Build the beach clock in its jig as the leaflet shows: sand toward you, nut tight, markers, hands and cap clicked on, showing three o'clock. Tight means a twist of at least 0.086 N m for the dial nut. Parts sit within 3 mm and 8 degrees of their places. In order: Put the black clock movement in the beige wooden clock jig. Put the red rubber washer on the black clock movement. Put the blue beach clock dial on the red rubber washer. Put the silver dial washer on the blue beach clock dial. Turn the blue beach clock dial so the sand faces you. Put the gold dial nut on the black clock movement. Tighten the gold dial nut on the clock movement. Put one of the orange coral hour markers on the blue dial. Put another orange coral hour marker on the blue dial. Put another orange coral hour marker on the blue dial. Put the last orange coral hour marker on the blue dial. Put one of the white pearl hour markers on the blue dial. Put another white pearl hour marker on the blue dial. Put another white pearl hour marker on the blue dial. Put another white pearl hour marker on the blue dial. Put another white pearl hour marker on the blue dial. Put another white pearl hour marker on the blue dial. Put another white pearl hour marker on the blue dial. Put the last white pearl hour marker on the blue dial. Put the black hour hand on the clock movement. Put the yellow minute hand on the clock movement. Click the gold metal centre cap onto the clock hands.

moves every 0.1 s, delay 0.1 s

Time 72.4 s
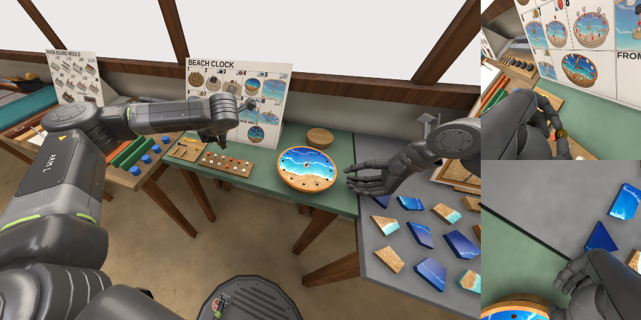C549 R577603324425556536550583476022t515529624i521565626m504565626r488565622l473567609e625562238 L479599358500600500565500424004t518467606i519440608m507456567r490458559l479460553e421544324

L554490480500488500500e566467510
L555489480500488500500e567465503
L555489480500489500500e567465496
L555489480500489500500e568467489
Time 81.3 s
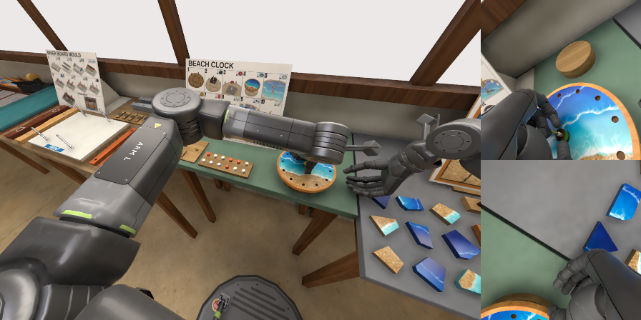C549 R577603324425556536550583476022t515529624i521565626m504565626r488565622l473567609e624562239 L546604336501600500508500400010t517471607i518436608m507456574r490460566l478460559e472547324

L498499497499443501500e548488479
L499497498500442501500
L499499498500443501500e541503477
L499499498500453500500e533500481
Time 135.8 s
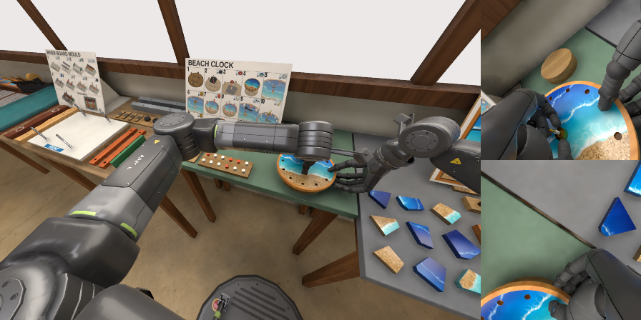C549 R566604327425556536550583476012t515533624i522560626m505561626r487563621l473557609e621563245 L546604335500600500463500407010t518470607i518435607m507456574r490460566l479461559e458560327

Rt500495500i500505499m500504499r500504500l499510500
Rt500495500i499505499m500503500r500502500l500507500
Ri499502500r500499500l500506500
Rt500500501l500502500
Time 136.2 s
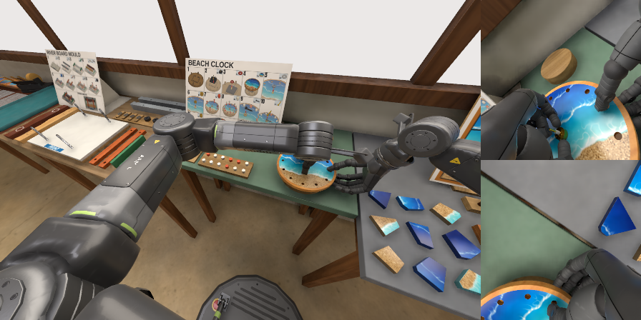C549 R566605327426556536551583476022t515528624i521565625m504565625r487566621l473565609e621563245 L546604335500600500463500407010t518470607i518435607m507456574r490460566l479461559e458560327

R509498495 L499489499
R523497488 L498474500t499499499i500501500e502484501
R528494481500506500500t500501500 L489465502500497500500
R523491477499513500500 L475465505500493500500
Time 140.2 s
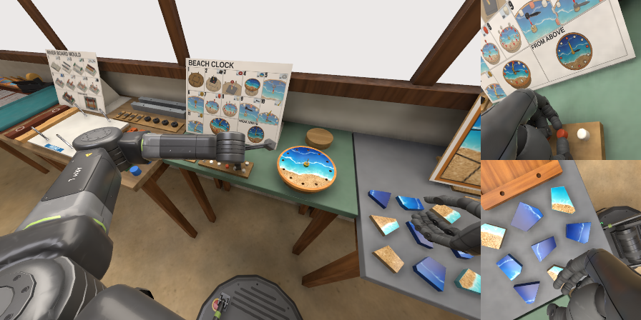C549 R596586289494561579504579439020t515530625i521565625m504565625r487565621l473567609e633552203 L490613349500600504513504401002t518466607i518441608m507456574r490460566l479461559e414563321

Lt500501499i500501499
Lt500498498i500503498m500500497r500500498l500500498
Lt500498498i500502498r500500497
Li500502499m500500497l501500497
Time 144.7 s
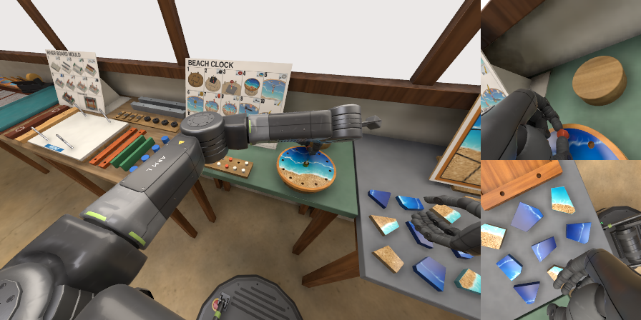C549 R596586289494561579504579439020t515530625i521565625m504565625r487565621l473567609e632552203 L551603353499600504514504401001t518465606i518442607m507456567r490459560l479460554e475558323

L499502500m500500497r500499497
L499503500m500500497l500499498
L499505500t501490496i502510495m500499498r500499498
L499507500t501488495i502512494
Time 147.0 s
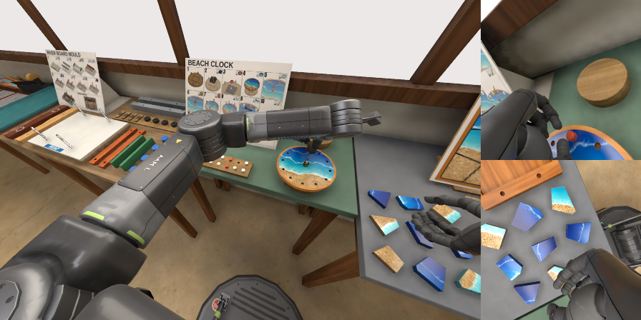C549 R596586289494561579504579439020t515530625i521565625m504565625r487565621l473567609e632552203 L548598353499600504517504402007t518469606i518438607m507455565r490458557l478458552e472556324

L447494499500486500500m500501508r500501504l500501504e462481511
L445497499500486500500m500500506l500500502e461474509
L445498499500486500500r500500502l500500502e461469507
R499499499 L445499498500486500500e462468504
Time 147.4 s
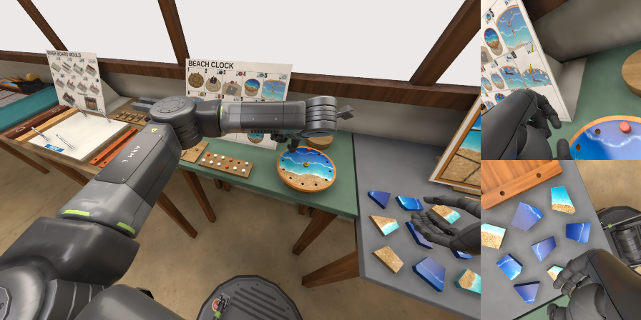C549 R596586289494561579504579439020t515530625i521565625m504565625r487565621l473567609e632552203 L527597352499600505535505407007t518469606i518438607m507457573r490459562l478460556e457547328

L445501498499486501500m500500501r500500502e463469501
L445503498499486501500r500500502l501500502e465473498
L445506499499486501500r500500502e465476496
L445506499499486500500r500500502e463485495
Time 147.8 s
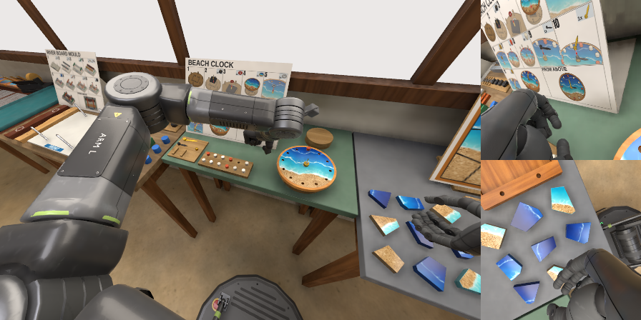C549 R596586289494561579504579439020t515530625i521565625m504565625r487565621l473567609e632552203 L506599352498600504552505415007t518469606i518438607m507457574r490459564l479461559e442536327

L446507498499487500500e462496495
L448508498500487500500r500501501
L458511499500490501500
L472514499500493501500
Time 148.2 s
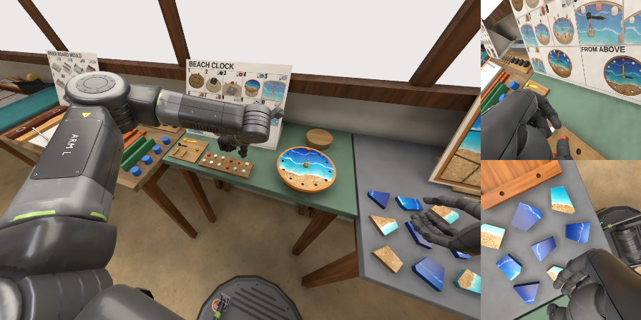C549 R596586289494561579504579439020t515530625i521565625m504565625r487565621l473567609e633552203 L486603352498600504566504425007t518469606i518438607m507457574r490460566l479461559e428537326

L486510499
L495504499500498500500
hold
hold
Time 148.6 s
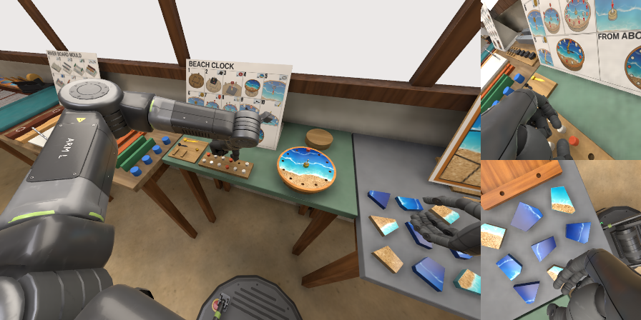C549 R596586289494561579504579439020t515530625i521565625m504565625r487565621l473567609e633552203 L483605351497600503569504427007t518469606i518438607m507457574r490460566l479461559e426539325

hold
L499508500
L499517500
L499521499
L500516499
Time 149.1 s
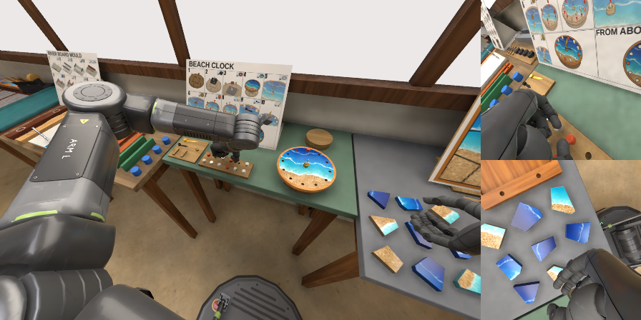C549 R596586289494561579504579439020t515530625i521565625m504565625r487565621l473567609e633552203 L483610351497600503568504427007t518469606i518438607m507457574r490460566l479461559e426542326

L500509499
hold
hold
Lt500498500i500502500
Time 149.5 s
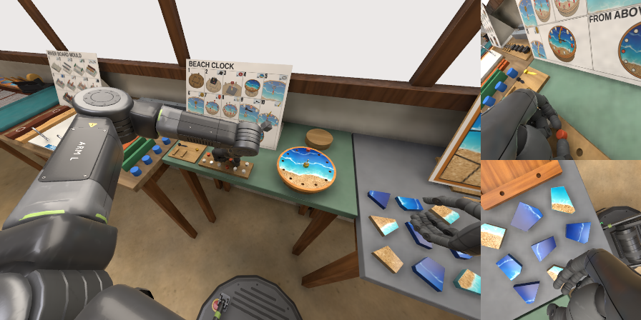C549 R596586289494561579504579439020t515530625i521565625m504565625r487565621l473567609e633552203 L483613351497600503569504427007t518469606i518438607m507457574r490460566l479461559e427543326

Lt500496501i501504501
hold
Lt500496500i501505500
Lt500501499i500501499
Lt500500498i500503498m500500499r500500499
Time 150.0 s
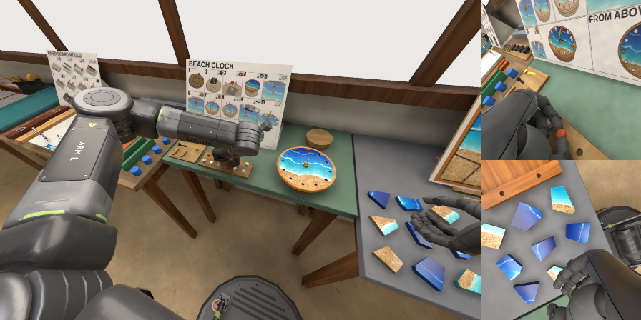C549 R596586289494561579504579439020t515530625i521565625m504565625r487565621l473567609e633552203 L483613351497600503568504427001t518465607i519441609m507457574r490460566l479461559e427543326

L499499500t500498498i500503498m500500497r500500497l500500497
hold
Lt501496499i501503499m500500497r500500497
Lm500500497r500500497l501499498
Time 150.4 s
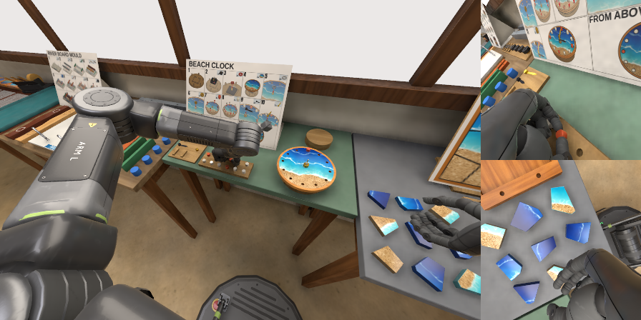C549 R596586289494561579504579439020t515530625i521565625m504565625r487565621l473567609e633552203 L483613351497600503568504427001t517466606i518442607m507457571r490460563l479460557e427543326

Li500504499m500500497r500500497l501499498
Lm500500497r500500497l500499498
hold
Li501504498m500500497r500499498l500500498
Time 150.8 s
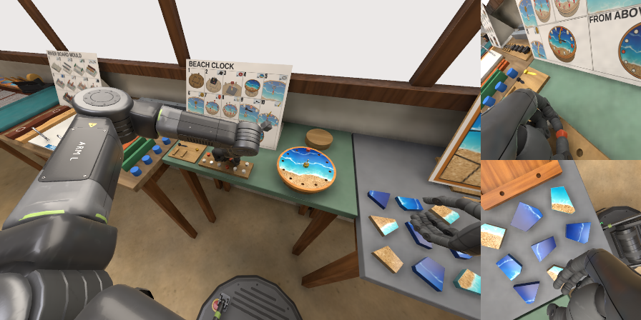C549 R596586289494561579504579439020t515530625i521565625m504565625r487565621l473567609e633552203 L483613351497600503568504427001t518466606i518443608m507456567r490460560l479459554e427543326

hold
hold
L499498499m500499499r499499499l500499499
L499495499
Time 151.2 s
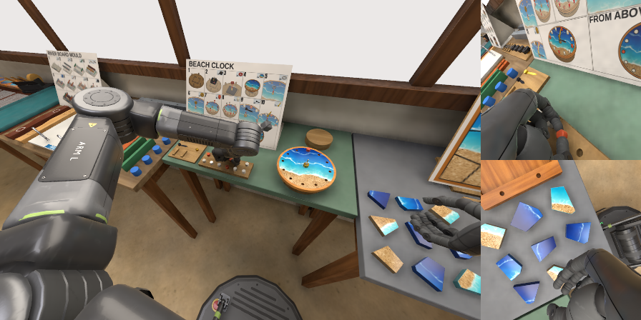C549 R596586289494561579504579439020t515530625i521565625m504565625r487565621l473567609e633552203 L483613351497600503568504427001t518466606i519443608m507456565r490459558l479459553e427543326

L499492499e500493500
L500488499
L507482498500501500500
L516476495
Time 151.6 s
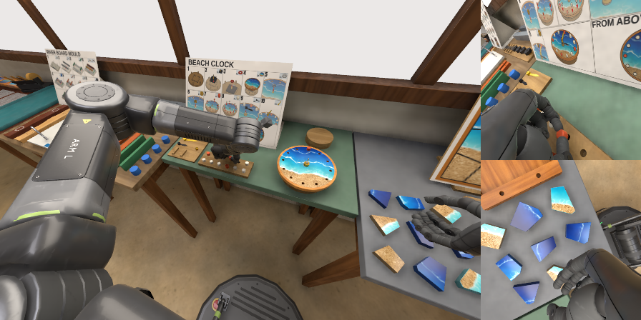C549 R596585289494561579504579439020t515530625i521565625m504565625r487565621l473567609e633551203 L483608351497600503568505427002t518466606i519443608m507456564r490459558l478458552e427539325

L533476490500502500500e532479503
Re500497501 L546480486500502500500e548471501
L553481485500503500500e555472499
L555481484500503500500e557472494
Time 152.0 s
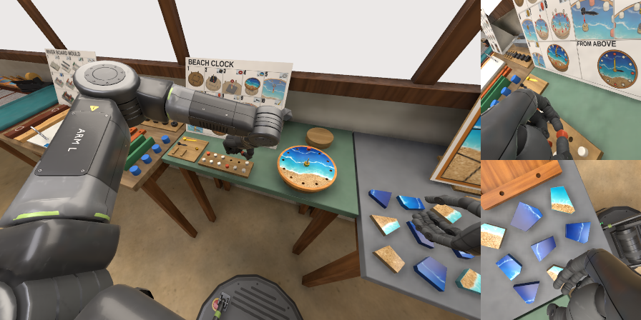C549 R596586289494561579504579439020t515530625i521565625m504565625r487565621l473567609e632551203 L500600346497600504566505425002t518466606i519443608m507456564r490459558l478458552e443530326

L554482483e555477491
L553482484500502500500e552484489
L554483484500503500500e550495489
L554484484500503499500e549499487
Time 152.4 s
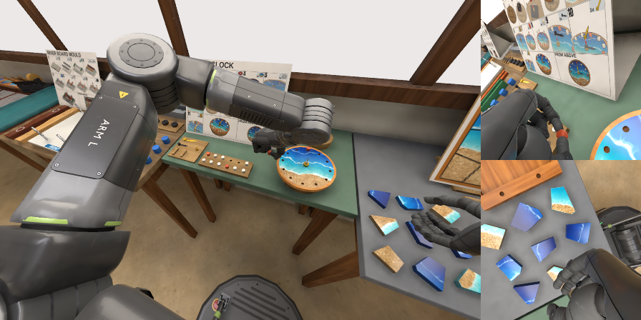C549 R596586289494561579504579439020t515530625i521565625m504565625r487565621l473567609e632551203 L522593340497600504563505423002t518466606i519443608m507456564r490459558l478458552e464524322

L554490483500503499500e549503485
L554493484500503499500e549511484
L556497484500504500500e550525484
L555499484e548533482
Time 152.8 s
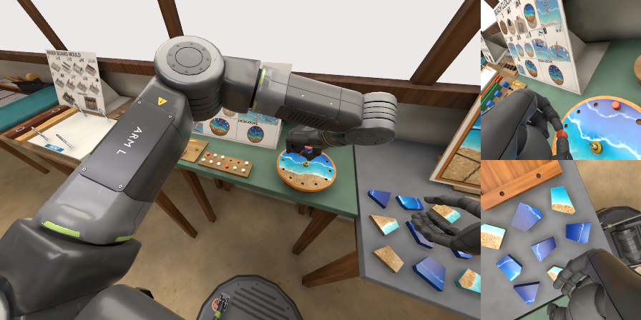C549 R596586289494561579504579439020t515530625i521565625m504565625r487565621l473567609e632551203 L544590334497600503560505420002t518466606i519443608m507456564r490459558l478458552e484528316

L551509484500503499500e546533479
L543517487e540529477
L527526491501502499500e526532485
L512528496e513530493
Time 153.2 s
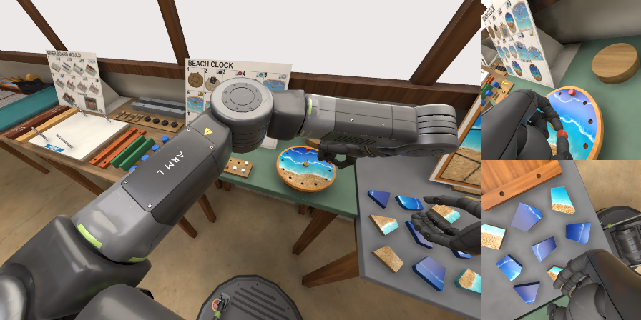C549 R595586289494561579504579439020t515530625i521565625m504565625r487565621l473567609e632551204 L562596329497600503558504419002t518466606i519443608m507456564r490459558l478458552e499540309

L501519500
hold
hold
L499499499
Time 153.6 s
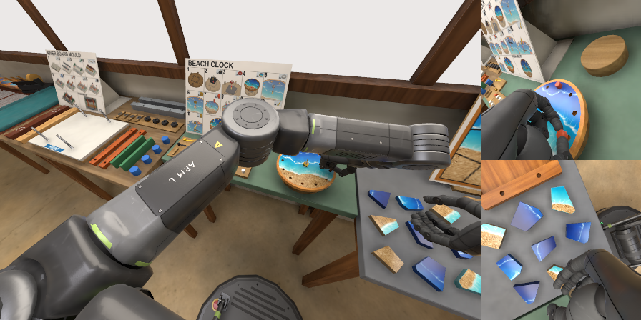C549 R595586289494561579504579439020t515530625i521565625m504565625r487565621l473567609e632551203 L563602329497600504558504418002t518466606i519443608m507456564r490459558l478458552e500545308

hold
L499501500
L498503500
L498504499
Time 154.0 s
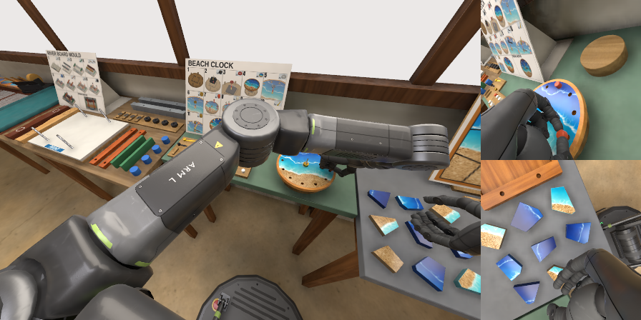C549 R596586289494561579504579439020t515530625i521565625m504565625r487565621l473567609e632551203 L563602329497600504558504418002t518466606i519443608m507456564r490459558l478458552e500545308

hold
L499500499
hold
hold
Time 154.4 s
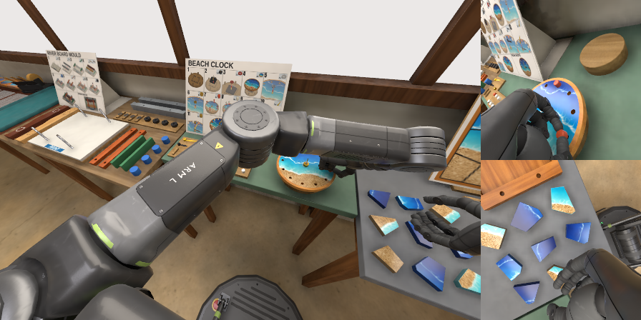C549 R596586289494561579504579439020t515530625i521565625m504565625r487565621l473567609e632551203 L563603329498600504558505418002t518466606i519443608m507456564r490459558l478458552e500546309

Lt500492497i501508496m500500501l500501501
Lt501486493i503513492
Lt502482490i504517489m499500500r500499500l501500500
Lm500500499r500499499l500499499
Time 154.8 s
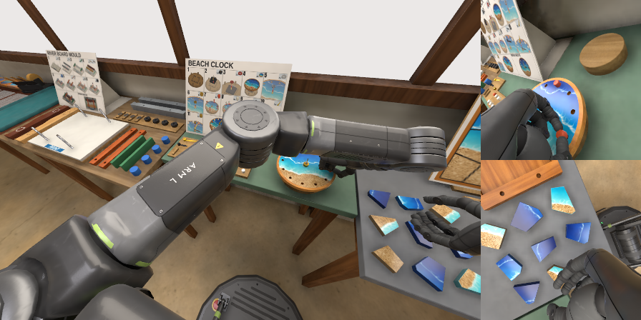C549 R596586289494561579504579439020t515530625i521565625m504565625r487565621l473567609e632551203 L563603329498600504558504418001t518465606i518443608m507456565r490458558l478459553e500546309

L499501500i504518488m500500498
L499503500t502482489r500499498l500500499
L499505499m500499499
L499506499
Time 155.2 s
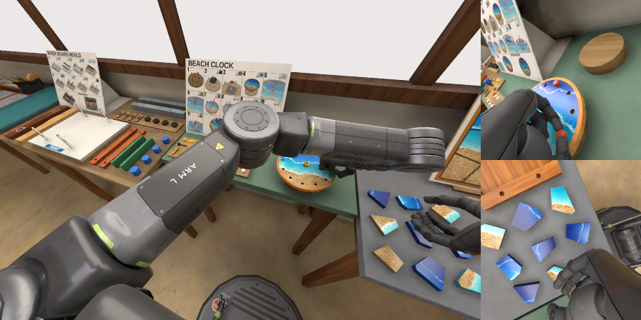C549 R596586289494561579504579439020t515530625i521565625m504565625r487565621l473567609e632551204 L563604329498600504558505418001t517465606i519443608m507455563r490457556l478458551e500546309

L499507500
L499508500
hold
hold
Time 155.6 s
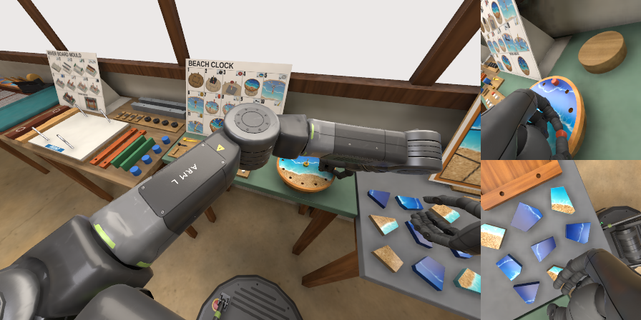C549 R596586289494561579504579439020t515530625i521565625m504565625r487565621l473567609e632551204 L563605329498600504558505418002t517465606i519443608m507455563r490457556l478459551e500547309

hold
L499503499
L499500499t502486493i503514492
Lt501495498i501505498
Lt500501500i500499500
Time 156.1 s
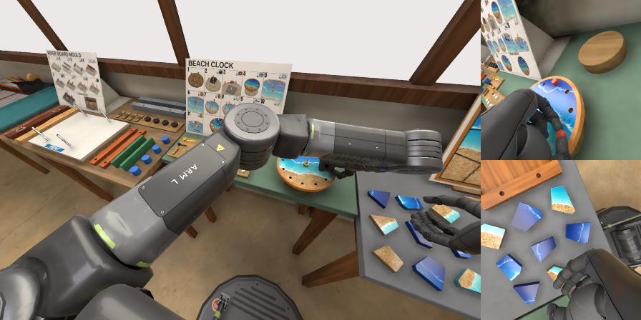C549 R596586289494561579504579439020t515530625i521565625m504565625r487565621l473567609e632551204 L563605329497600504558505418002t517465606i518443608m507455563r490457556l478459551e500547308

Lt500502500
Lt500503501i500498500
Lt500503501i500498500
Lt500502500i500498500
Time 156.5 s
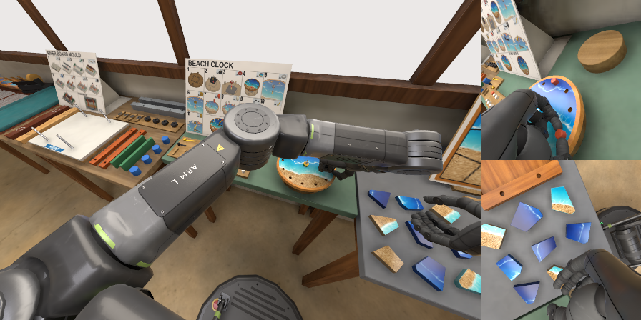C549 R596586289494561579504579439020t515530625i521565625m504565625r487565621l473567609e632551203 L563605329498600504558504418006t517468606i518440608m507455563r490457556l478459551e500547308

Lt500502500
L498496500t500502500i500499500
L498483500t500502500
L495468501500501500500t500501500i499498500m500501502r500501502l500500501
L482462502500503500500t500499500m500501505r500502504
L467466505500506500500m500500506r500501503l501502505e467475522
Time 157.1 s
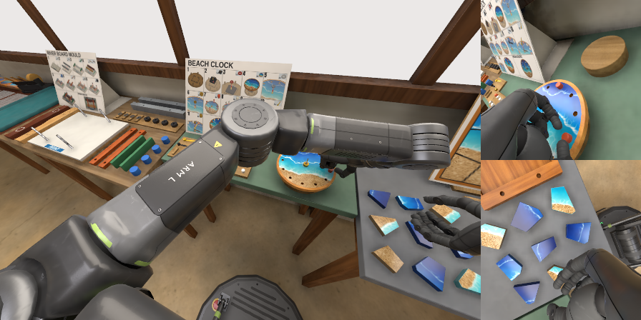C549 R595586289494561579504579439020t515530625i521565625m504565625r487565621l473567609e632551203 L562597329498600504557504418008t517470606i518438608m507455564r490458557l478459552e497542311

L452479509500508500500m500500506r500501506l501501503e452478529
L444491510500510500500t500500501m500500505l501503504e444474527
L440499510499511500500m500500502r500500504l501502503e440471522
L439500510499511501500m500500502r500500502e438474517
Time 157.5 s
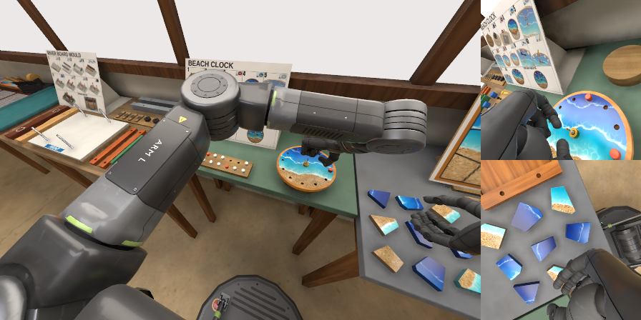C549 R595586289494561579504579439020t515530625i521565625m504565625r487565621l473567609e632551203 L543590332498600505546505412007t517469606i518437608m507456571r490459563l479461556e475531321

L440504510499511501500m500500502r500500502l500500502e437493516
L441508510500511500500m500501503
L442511510500510500500m500500501r500500502l500499501
L441512510500510500500m500500501l500499501
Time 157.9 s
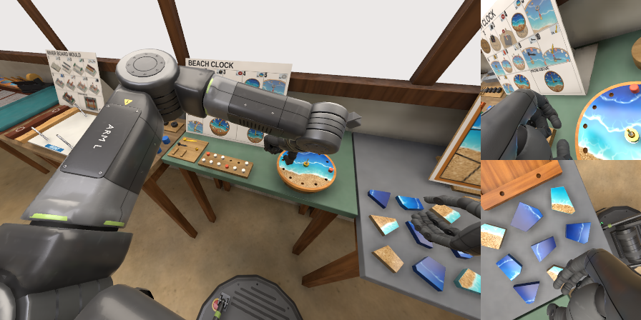C549 R596586289494561579504579439020t515530625i521565625m504565625r487565621l473567609e632551203 L520593336499600505532505405007t517469607i518437608m507456574r490459565l479462559e449530326

L441512510500510501500
L442512510500511501500e431507491
L442512510500511500500e431506483
L444513509500510500500
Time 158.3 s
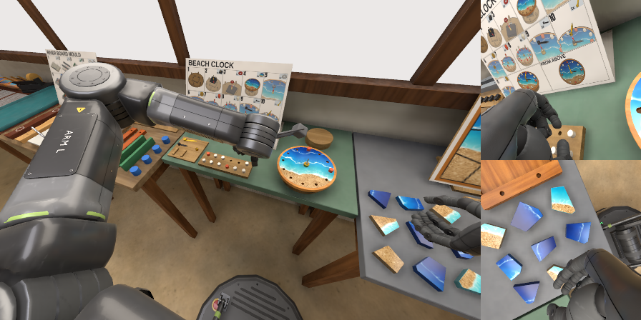C549 R596586289494561579504579439020t515530625i521565625m504565625r487565621l473567609e632551203 L497598341499600505518505402008t517469607i518437608m507456574r490459566l478461560e422533323

L453515507500508500500
L467518505499506500500
L483512503500503500500
L494504501
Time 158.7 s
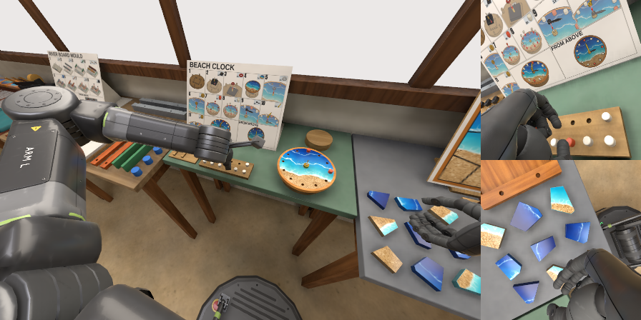C549 R596587290494561579504579439020t515530625i521565625m504565625r487565621l473567609e633551203 L481605344500600504507504400008t517469607i518437608m507456574r490459566l478461560e405539317

hold
hold
hold
hold
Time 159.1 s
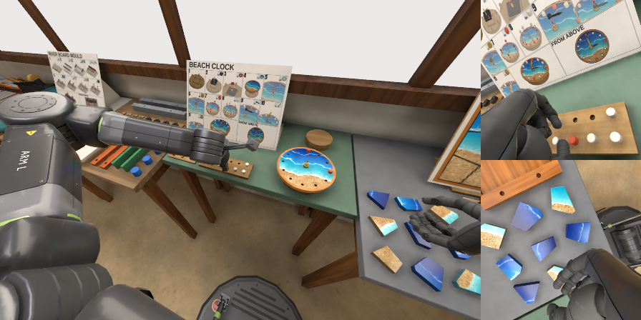C549 R596587290494561579504579439020t515530625i521565625m504565625r487565621l473567609e633551203 L480606344500600505507505400008t517469607i518437608m507456574r490459566l478461560e405539317

L499508500
L499517500
L499521499
L500516499
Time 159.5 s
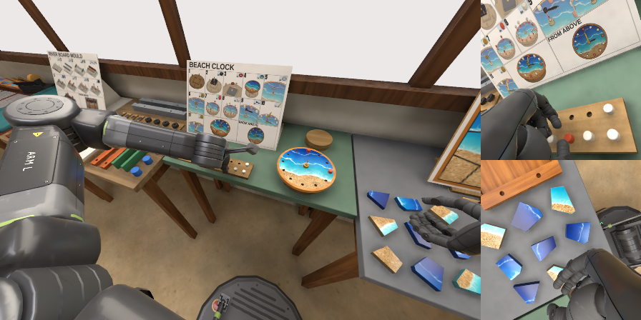C549 R596587290494561579504579439020t515530625i521565625m504565625r487565621l473567609e633551203 L480611344500600504507504400008t517469607i518437608m507456574r490459566l478461560e405542317

L500509499
hold
hold
Lt500497500i500503500
Lt500495500i500505500
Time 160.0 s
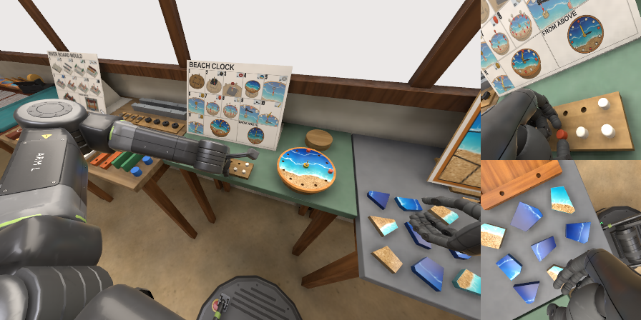C549 R596587290494561579504579439020t515530625i521565625m504565625r487565621l473567609e633551203 L480614344500600505507505400007t517469607i518438608m507456574r490459566l478461560e406543318

hold
Li500505500
Lt500502499i500501499
Lt501499498i501503498m500500498r500500498l501500498
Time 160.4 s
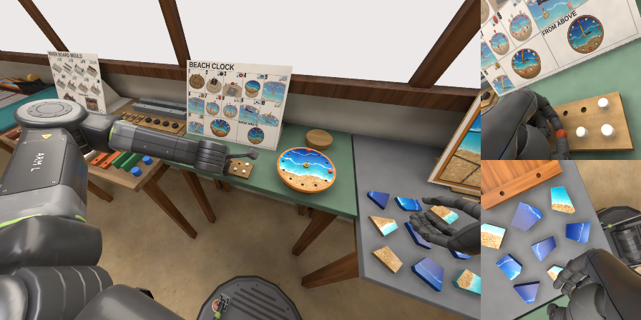C549 R596587290494561579504579439020t515530625i521565625m504565625r487565621l473567609e633551203 L480614344500600505507505400002t517466607i518442608m507456574r490459566l478461560e406543318

Lt501498497m500500497r500500497
Lt501496498i501503499m500500497l501500497
Li500503499m500500497r500500497
Lm500500497r500500497l500500497
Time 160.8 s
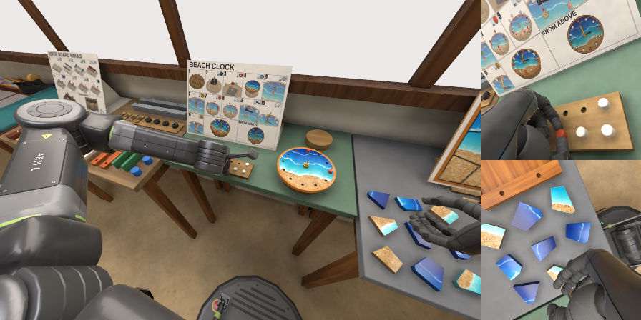C549 R596587290494561579504579439020t515530625i521565625m504565625r487565621l473567609e633551203 L480614344500600505507505400002t518466606i519442608m507456571r490459563l479461557e406543318

Li500504499m500500497r500500497
L499499500m500500497r500500497l500500498
Lt500496499m500500497r500500497l500499498
hold
Lm500500497r500499498
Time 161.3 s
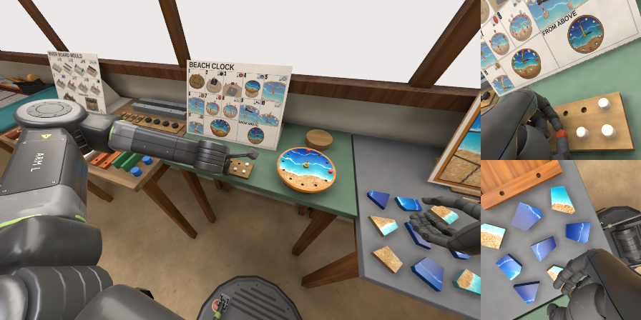C549 R596587290494561579504579439020t515530625i521565625m504565625r487565621l473567609e633551203 L480614344500600505507505400002t518466606i518443608m507456566r490460559l479460553e406543318

hold
L500498499i501504498l500499499
L500497499r499499499
L500494499
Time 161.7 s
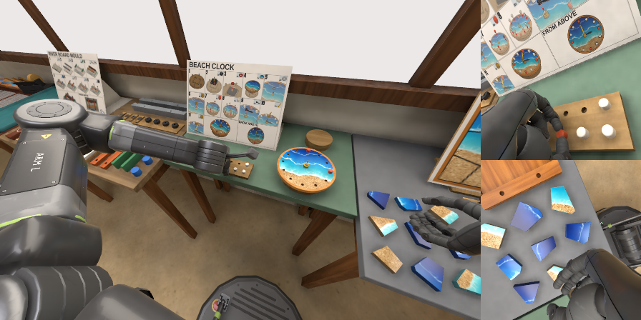C549 R596587290494561579504579439020t515530625i521565625m504565625r487565621l473567609e633551203 L480614344500600505507505400001t517466606i518443608m507456564r490459558l478459552e406543318

L499491499
L502485498e501490500
L508479496
L521478490
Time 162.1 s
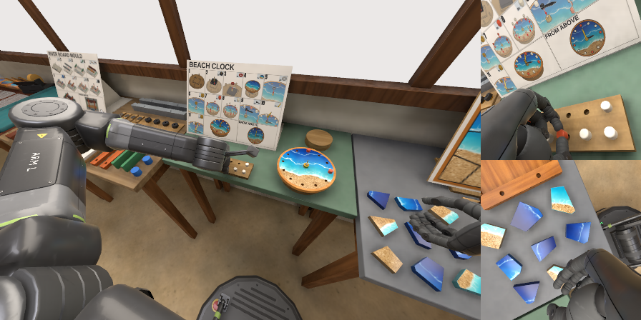C549 R596586289494561579504579439020t515530625i521565625m504565625r487565621l473567609e633551203 L481609344500600505507505400001t517466606i519443608m507456564r490458557l478459552e407540318

L537480484
L548484479e555485520
L552486477
L551486477500499500500
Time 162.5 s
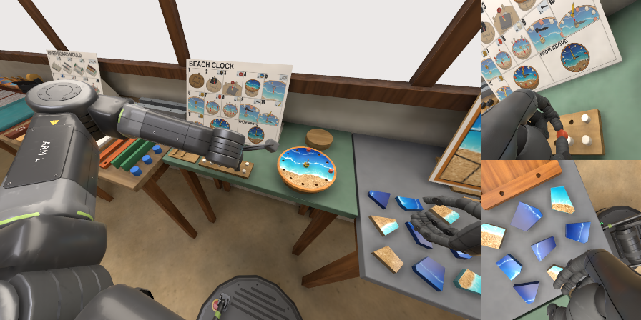C549 R596586289494561579504579439020t515530625i521565625m504565625r487565621l473567609e633551203 L496602337500600505507505400001t517466606i519443608m507456564r490458557l478459552e425534324

L551488477
L551491477e561494505
L551496477e562496500
L552498476e562499496
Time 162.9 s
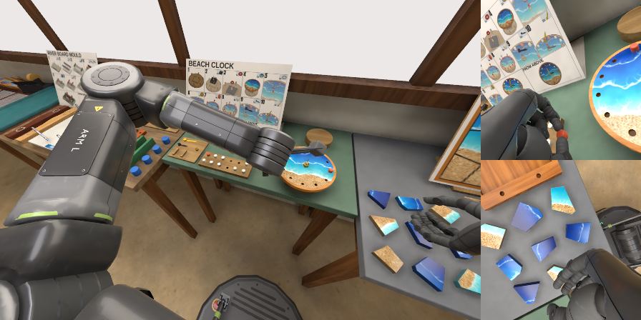C549 R596586289494561579504579439020t515530625i521565625m504565625r487565621l473567609e632551203 L516597328500600504508505400001t517466606i519443608m507456564r490458557l478459552e449532327

L553500476e559503493
L545504480e551506491
L531511486
L516513492
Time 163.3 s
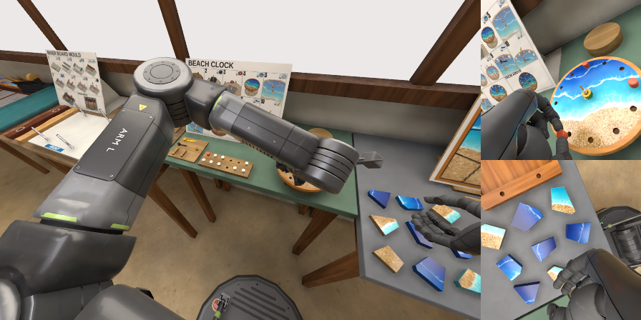C549 R596586289494561579504579439020t515530625i521565625m504565625r487565621l473567609e632551203 L536598320499600504508504400001t517466606i519443608m507456564r490458557l478459552e469534324

L505508497
hold
hold
L499499499500499500500
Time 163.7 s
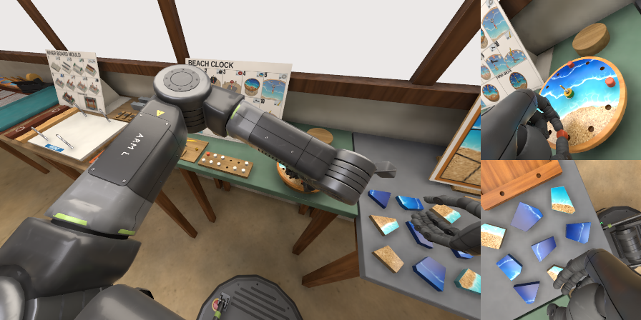C549 R596586289494561579504579439020t515530625i521565625m504565625r487565621l473567609e632551203 L539602319500600504508504400001t517466606i519443608m507456564r490458557l478459552e471535323

hold
hold
L499502500
L499504500
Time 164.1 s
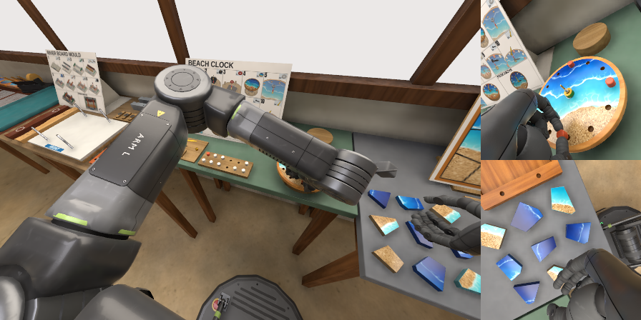C549 R596586289494561579504579439020t515530625i521565625m504565625r487565621l473567609e632551203 L539602318499600504509504401001t517466606i519443608m507456564r490458557l478459552e472536323

L499504500
hold
Lt501497499
hold
